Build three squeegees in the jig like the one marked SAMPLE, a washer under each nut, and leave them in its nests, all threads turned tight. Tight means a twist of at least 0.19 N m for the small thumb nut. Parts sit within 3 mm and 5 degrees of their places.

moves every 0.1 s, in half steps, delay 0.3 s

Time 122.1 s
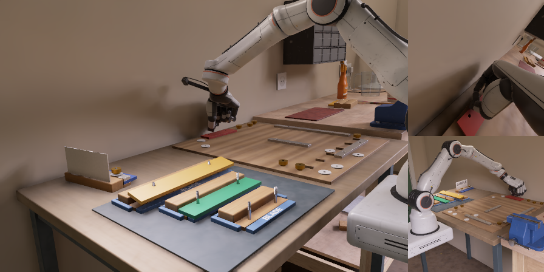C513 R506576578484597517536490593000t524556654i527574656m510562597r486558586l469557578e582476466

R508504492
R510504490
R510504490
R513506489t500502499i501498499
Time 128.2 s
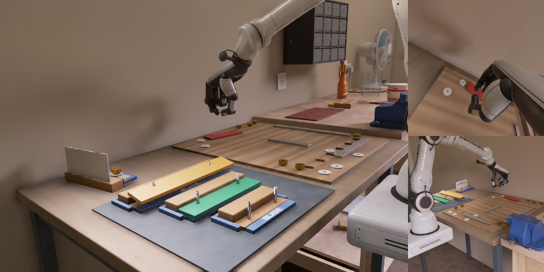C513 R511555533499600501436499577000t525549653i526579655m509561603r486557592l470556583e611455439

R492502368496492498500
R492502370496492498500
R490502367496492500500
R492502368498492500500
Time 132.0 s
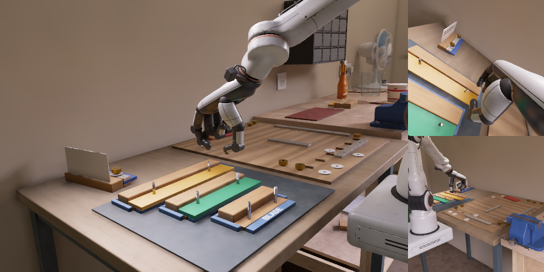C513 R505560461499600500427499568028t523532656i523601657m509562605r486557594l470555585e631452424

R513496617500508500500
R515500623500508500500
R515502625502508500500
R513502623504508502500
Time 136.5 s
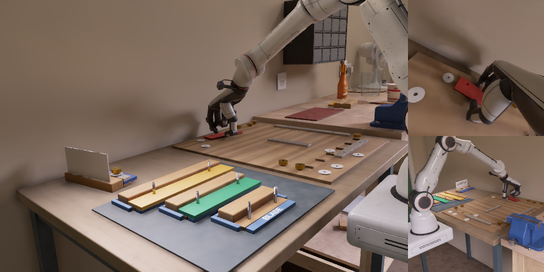C513 R513578562501600501443500582023t524536655i523599657m509562605r486557594l470555585e597465461

Rt500503498m500500497r500501497l500500497
Rt500505499i500497499m500500496r500501496
Rt501506499m500500496l501501497
Ri501495499m500500497r500500497l501501498
Rt501507498m500500497l501501498
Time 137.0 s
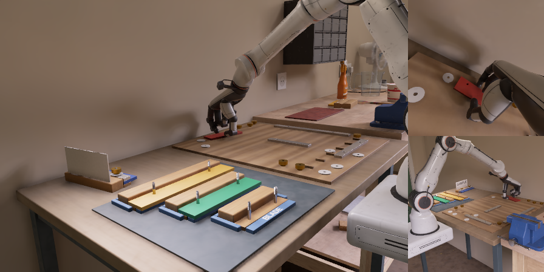C513 R513578562501600501443500582022t524536655i524597656m509562603r486558591l469556582e597465461

hold
Rt501508498i501493498m500501498r499501498l500500498
R502498498
R502494498t501509497i501492497m500500498r500501498
R502482498
R502468498t501510496i501491496m500500498r500500498l501501499
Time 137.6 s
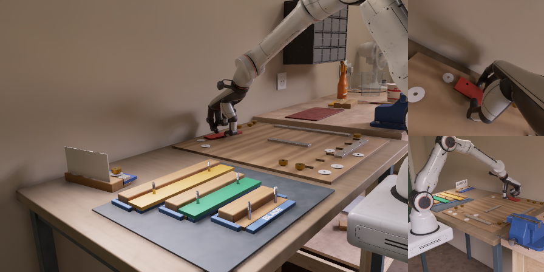C513 R513578562501600501443500582022t524536655i524597657m509562598r486558587l470557579e597465461

R502452500
R502440498t501512496i502489496m500501498l500501498
R502434490498500502500
R503432478498498502500t501513496i502488496m500500498r500501498
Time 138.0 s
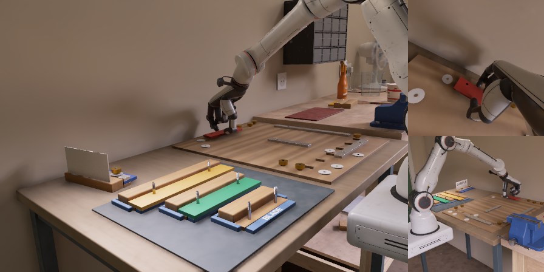C513 R513573562501600501443500582022t524537655i524597657m509562596r486559586l470557578e599464459

R506448454
R509464430t501514495i502487495r500501498l501500499
R510480406500496500500
R511490388498494500500t501515494i502486494m500501498l501501499
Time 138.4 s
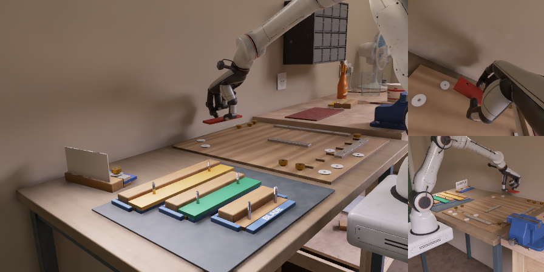C513 R513559559499600500442499582022t524537655i524597657m509563594r486559584l469558576e603460453

R511498378498494498500
R511500376t501516494i502485494r499501498l500501499
R509502374498496498500t501517493i503484493m500500499l500500498
R511502374496494498500
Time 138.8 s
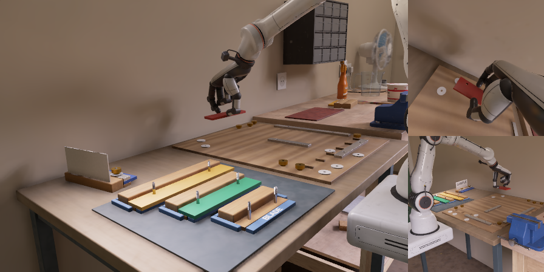C513 R515555538499600501440499580022t524537655i524597657m509563592r486560583l470558575e613454438

R511500374496494498500
R511500374496494500500t501519493i503482493m500500498r500501499l500501499
R509500374
R510502372496496498500
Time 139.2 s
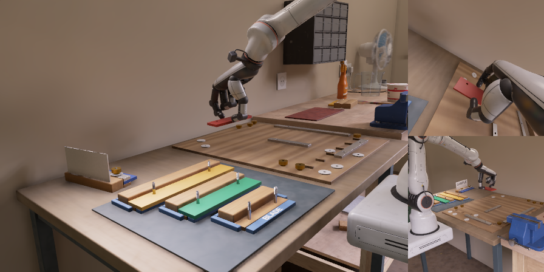C513 R517555511499600501438499578022t524537655i524597657m509563591r485560581l469559573e625452425

R510502372496494498500
R511502374496494498500
R512502372496494498500
R510502370496494498500
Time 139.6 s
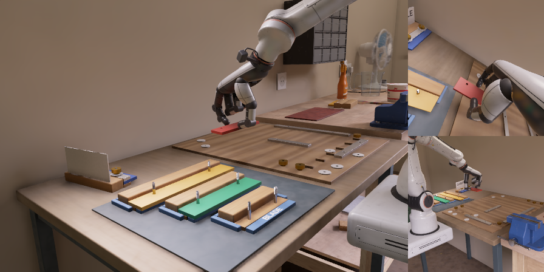C513 R519555484499600501435498576022t524537655i524597657m509563589r486561580l468560573e639453420

R510502370496494498500
R512502370496494498500
R512504370496494496500
R512504370496494496500
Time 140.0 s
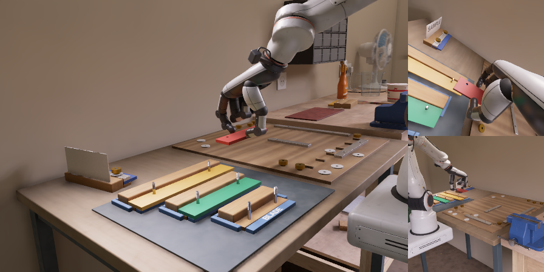C513 R521555458499600502433498574022t524537655i524597657m509563589r486561580l468560573e649455423

R512504370494494496500
R512504372494494496500
R511510378496494496500
R511516390496494498500
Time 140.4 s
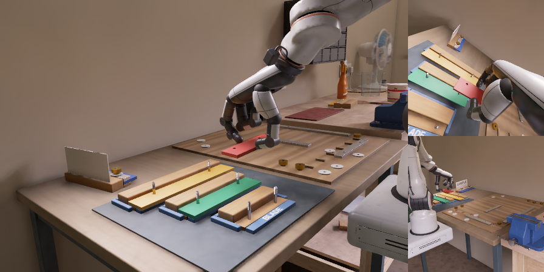C513 R523554431498600502431497572022t524537655i524597657m509563589r486561580l468560573e648455431

R510528412496494498500
R509536436
R506542464
R505540484
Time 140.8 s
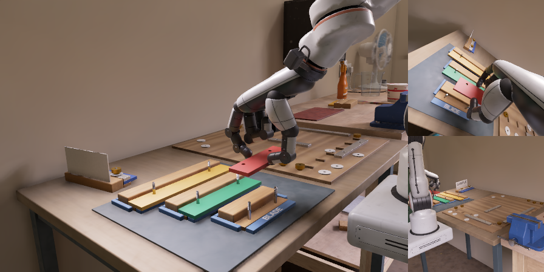C513 R525556407498600501428498569022t524537655i524597657m509563589r486561580l468560573e638453432

R504528494
R504516498
hold
R504504498
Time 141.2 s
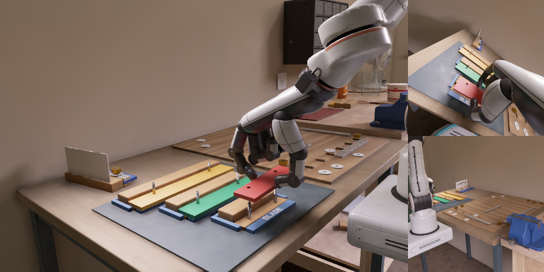C513 R526564401499600501427499569022t524537655i524597657m509563589r486561580l468560573e633452429

hold
hold
hold
hold
hold
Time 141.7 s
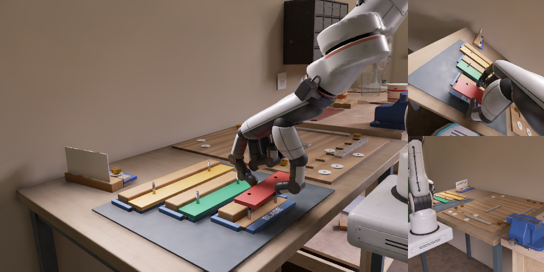C513 R526566401499600500427500569022t524537655i524597657m509563589r486561580l468560573e633452429

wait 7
R504502498
R504504498498500502500
R504506498496500502500
R504506498
R504506498
R502506498500500502500
R502508498
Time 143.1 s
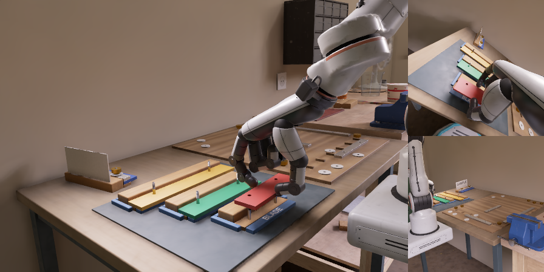C513 R526566400499600498427500568022t524537655i524597657m509563589r486561580l468560573e633452429

R504510498
R504510498
R504510498
R504508498
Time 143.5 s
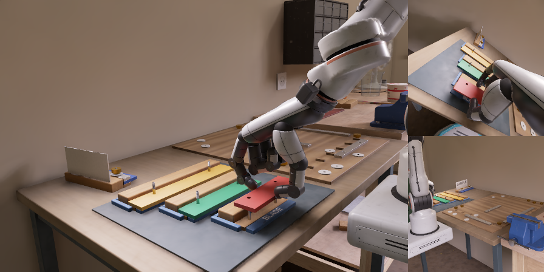C513 R525568400498600498427500568022t524537655i524597657m509563589r486561580l468560573e633452429

hold
hold
R504508498
R504516498t502514495i502487495r500500499
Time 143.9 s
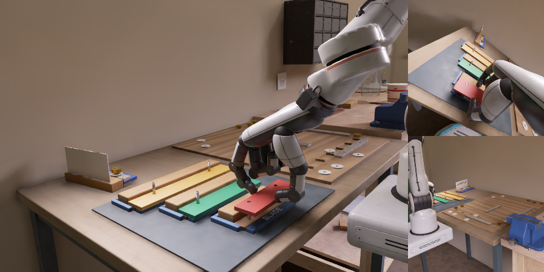C513 R525569400498600498427500568022t524537655i524597657m509563589r486561580l468560573e632452428

R504520498t501505498i501495498
R504516498t500499500i500501500r500500501
R504510498t499498500r500500501
Rt499497500i499503500
Rt499496500i499504500m500499503r500499502l500499502
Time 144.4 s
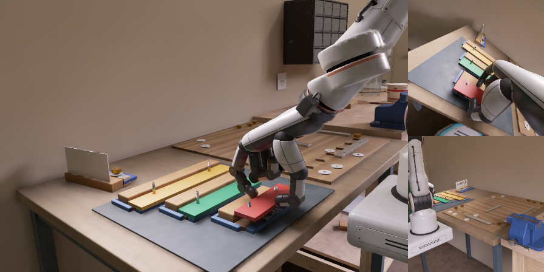C513 R526573400498600498427500568022t524537655i524597657m509563589r486561580l468560572e630452427

Rm500499508r500498506l501497504
Ri500501499m500498510l501497508
R502500500t500500499m500499510r500499503l501499505
R502492498m500500508r500497505l500500504
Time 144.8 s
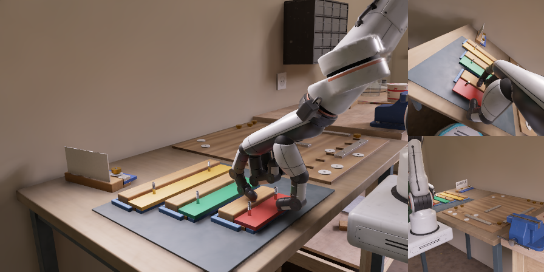C513 R526573400498600498427500569027t523533655i523600657m509563591r486560582l468559574e630452427

R504480498r500497505l501500502
R504462498502500498500l501500502
R504448500r500500503l501500502
R508440510502506496500m500500501r500501502l500500502
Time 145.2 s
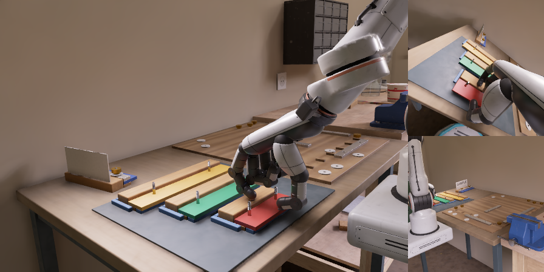C513 R525572400498600498427500568027t523533654i523601656m509561604r486557589l469557580e631452428

R513442529502512496500t500505500i500497500r500501502l501499503
R520456557502522498500t501507500i501495500
R527474581502532498500
R534490602502540498500i501495500
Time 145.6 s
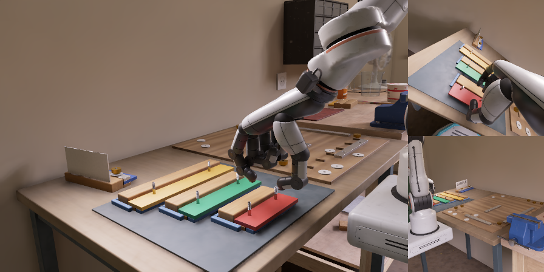C513 R526560402499600499429500571027t523533654i523601656m509562605r486556593l469556583e637453431

R537498614502546500500
R539502620502546500500t500499500i500498500
R541502622504546498500t500504498i500494498m500500497r500501497l500500497
R541502622504548498500t500498500i499500500m499500500r500501500l500499500
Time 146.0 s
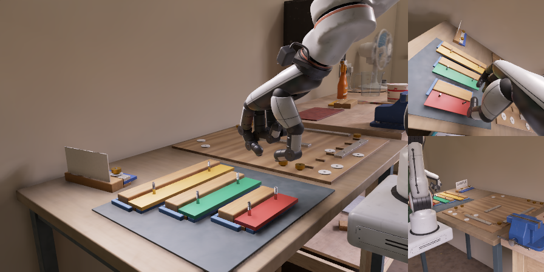C513 R531555421500600499449501586017t524540654i524594656m509562605r486557594l470556585e646454433

R541502622504550500500t500503499i500496499m500500499r500501499l500500499
R541502622506548500500t500499501i500502501m500500502r500500502l500500501
R541500622506548498500
R541500622506548498500
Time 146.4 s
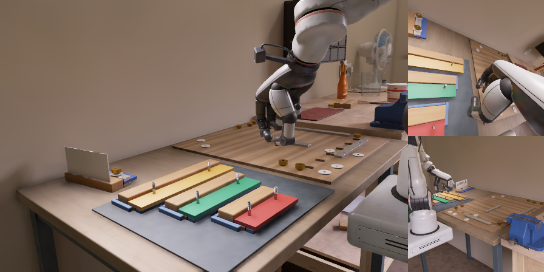C513 R539555448500600497481503598015t524540654i525591656m509562604r486557593l470555584e651455427

R539502622506548498500
R541502624506548498500
R541502622506546498500
R543502620506544498500
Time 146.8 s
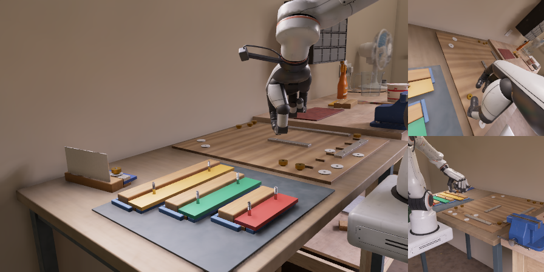C513 R547555474499600497516503599015t524540654i525592656m509562605r486557594l470555584e645454420

R547502620506542496500
R551502618506536496500
R549506610504530498500
R544518592504524498500
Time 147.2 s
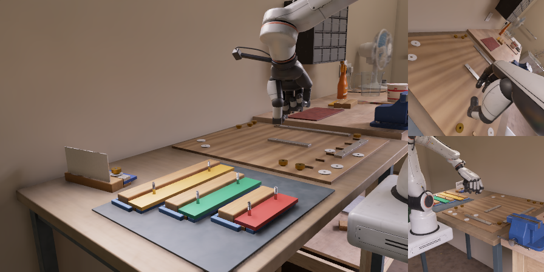C513 R555555500499600498548502588015t524540654i525592656m509562605r486557594l470555584e631452422

R539532574506518498500
R526548545506510498500
R515558523504506498500
R508558508
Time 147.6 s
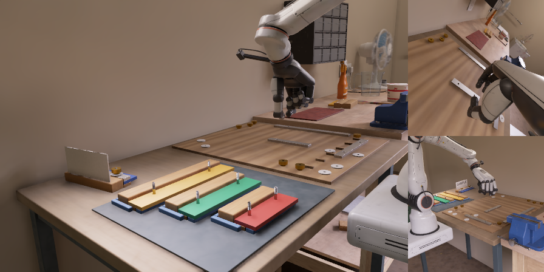C513 R564557522500600498565502576015t524540654i525592656m509562606r486557594l470556584e621452429

R504548502
R502530498
R502516498
hold
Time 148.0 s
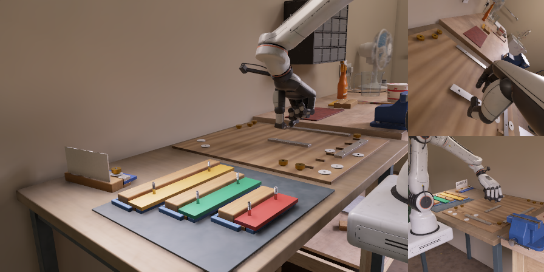C513 R567569528501600499568500574015t524540654i525592656m509562606r486557594l470556584e616453435

R504502498
hold
hold
hold
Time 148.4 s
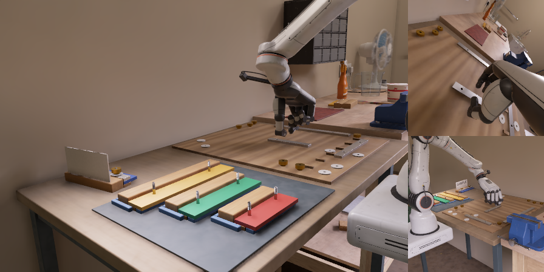C513 R567572528501600500568500574015t524540654i525592656m509562606r486557594l470556584e615453435

hold
hold
R500500498
hold
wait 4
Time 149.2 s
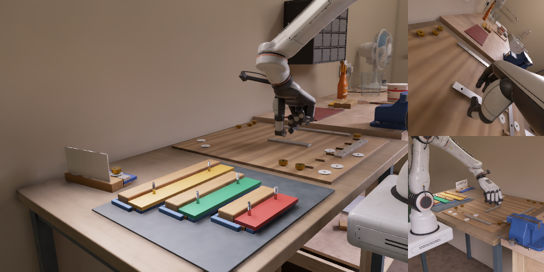C513 R566572528500600500568500574015t524540654i525592656m509562606r486557594l470556584e615453435

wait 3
R502510498500500502500
R502520498
R502526498
R502526498
R502520498
R502512500
R504506498
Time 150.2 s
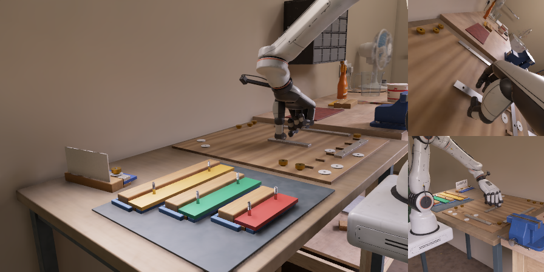C513 R566576527500600499568500574015t524540654i525592656m509562606r486557594l470556584e613454437

hold
R502500498
Rt500504500i500498500
Rt500506500i500495500
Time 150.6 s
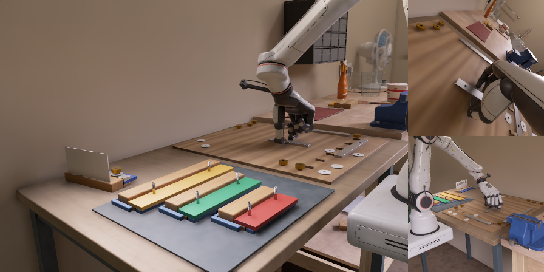C513 R566578527500600500568500574015t524540654i525592656m509562606r486557594l470556584e613454438

hold
Ri500495500
Ri500495500
Rt500501500
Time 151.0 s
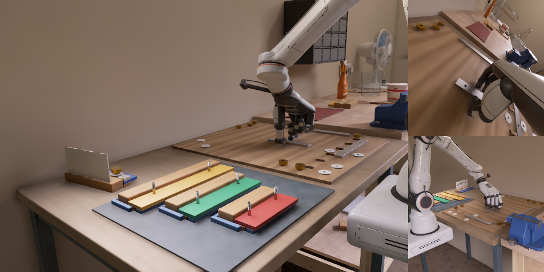C513 R566578527500600500568500574010t524545654i525589656m509562605r486557594l470556584e612454438

Rt500502500i500501500
Rt500499500i500498499
Rt501502499i501496498m500500498r500500498l501500499
Rm500500496r500500496l501501497
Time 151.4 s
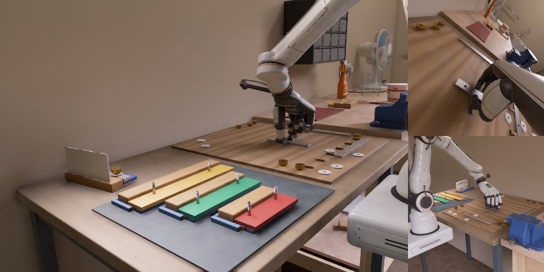C513 R566578527500600500568500574006t524547655i525587657m509562605r486557594l470556584e613454438

Rt501503499i501496499m500499495r500500496l501500496
Rt500503499m500500496r500500496l500500497
Ri500496499m500500496r500501497l500501497
Rt500504498i500495498m500501497r499501497
Rt501505498i501494498m500501497r499501497l500501497
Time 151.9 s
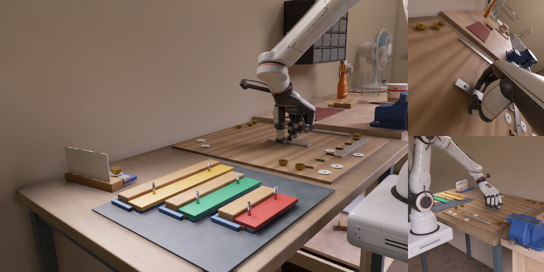C513 R566578527500600500568500574005t525546654i526585657m509561600r486557589l470556580e613454438

Rt501506498m500501497r500501497
R502500498i501493497m500501496r500501497l500501497
R502494498t501507497m500501496r500501497
R502484498
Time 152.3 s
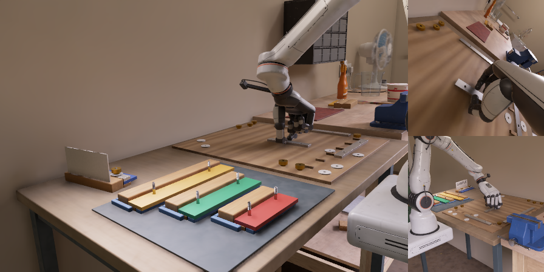C513 R566578528500600500568500574006t525546655i526585657m509563596r486558586l469557577e613454438

R502470500t501509496i502491496m500500497r500501497l501501498
R502454500
R502440498
R500432492500498500500m500501498r499502498l500500499
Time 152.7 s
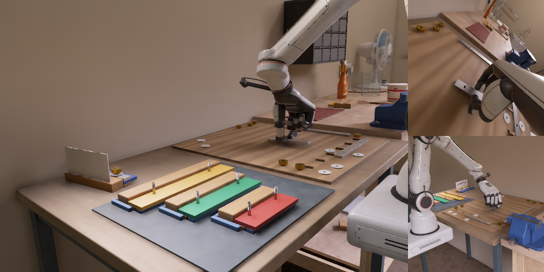C513 R566575527500600500568500574006t525546655i525584657m509563592r486559582l469558575e614454436

R497434482500494500500
R490444462500486500500
R483460439500478500500
R474478415500470500500
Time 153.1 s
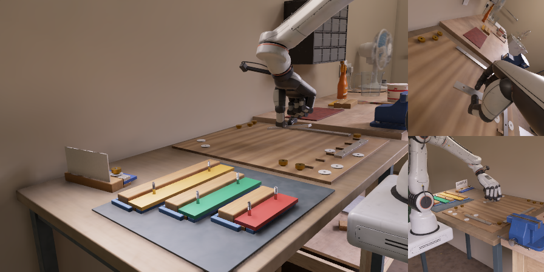C513 R566563527499600500567500574007t525546655i526584657m509564590r486560580l469559573e618453432

R466492396498464500500
R465498386498460500500
R463500382498458500500
R463500380498458500500
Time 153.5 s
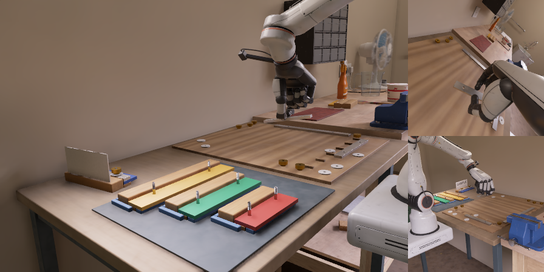C513 R560555509500600501549499587007t525546655i526584657m509564589r485561580l469559573e632452421

R463502382496458500500
R461502380494458502500
R461502382494458502500
R463502382494458500500
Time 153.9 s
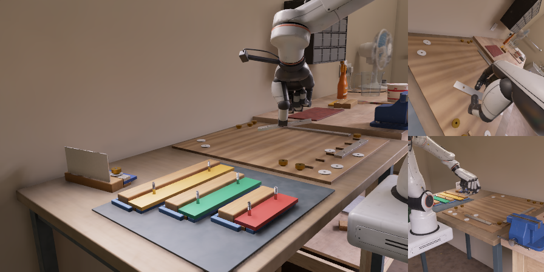C513 R552555484500600503519497598007t525546655i526584657m509564589r485561580l469559573e646454419

R463502380494458500500
R463502378494458500500
R463502380494458500500
R461502382494458500500
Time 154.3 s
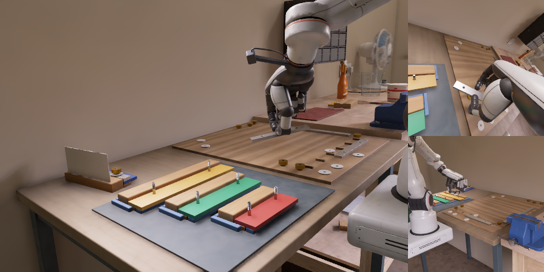C513 R543555459500600502488498599007t525546655i526584657m509564589r485561580l469559573e652456426

R461502380494456500500
R463502380496456502500
R465504380496458502500
R465508388494460500500
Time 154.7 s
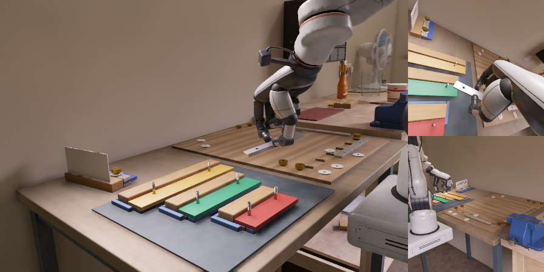C513 R534555434500600502458498591007t525546655i526584657m509564589r485561580l469559573e648455432

R468514401494466500500
R477528425496474500500
R484538445496480500500
R493542470
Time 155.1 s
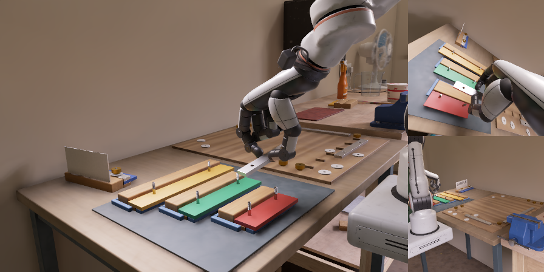C513 R526556410500600502434498575007t525546655i526584657m509564589r485561580l469559573e639453432

R500540490496496500500
R502530498
R502516498
R502506498498500502500
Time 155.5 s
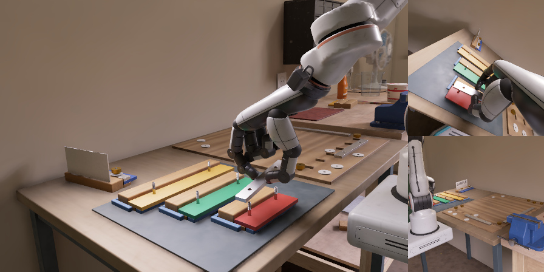C513 R524564403500600501427500569007t525546655i526584657m509564589r485561580l469559573e633452428

hold
hold
R504500498
hold
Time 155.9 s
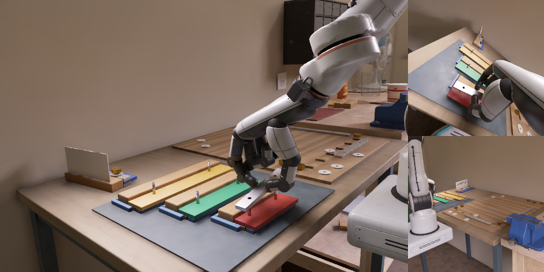C513 R524566403500600500427500568007t525546655i526584657m509564589r485561580l469559573e632452428

hold
R504502498
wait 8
R506500500498500502500
R506502500496500506500
R506502500492502508500
R504502500490502510500
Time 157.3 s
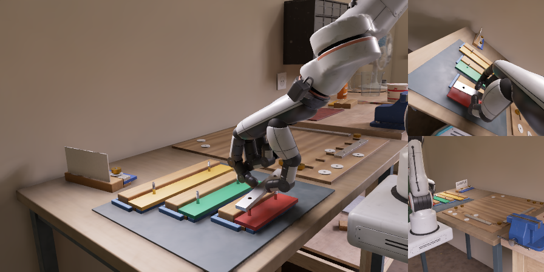C513 R524566403500600499427500568007t525546655i526584657m509564589r485561580l469559573e633452428

R504502502489502512500
R506502500492502510500
R506504500494502506500
R504506500
